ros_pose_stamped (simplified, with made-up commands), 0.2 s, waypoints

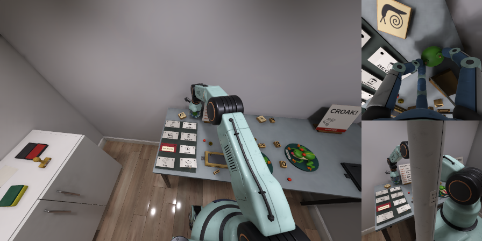R 656 181 40, 1 0 -100, 40 -92 1, 29, tips 0 -5 146, 47 27 147, -7 4 147. Base. Camera 42 218 768, 61 7 -79, 11 -99 0
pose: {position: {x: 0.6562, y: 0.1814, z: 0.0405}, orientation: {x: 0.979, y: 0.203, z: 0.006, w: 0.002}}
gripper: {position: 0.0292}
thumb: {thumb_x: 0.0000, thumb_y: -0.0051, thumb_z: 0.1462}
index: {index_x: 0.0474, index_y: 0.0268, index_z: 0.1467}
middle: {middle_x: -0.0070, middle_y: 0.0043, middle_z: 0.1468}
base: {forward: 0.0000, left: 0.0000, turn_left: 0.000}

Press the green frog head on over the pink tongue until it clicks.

pose: {position: {x: 0.6472, y: 0.1804, z: 0.0855}, orientation: {x: 0.979, y: 0.203, z: 0.005, w: 0.002}}
gripper: {position: 0.0146}
thumb: {thumb_x: 0.0000, thumb_y: 0.0026, thumb_z: 0.1421}
index: {index_x: 0.0372, index_y: 0.0214, index_z: 0.1465}
middle: {middle_x: 0.0025, middle_y: -0.0016, middle_z: 0.1411}
base: {forward: 0.0000, left: -0.0001, turn_left: 0.000}
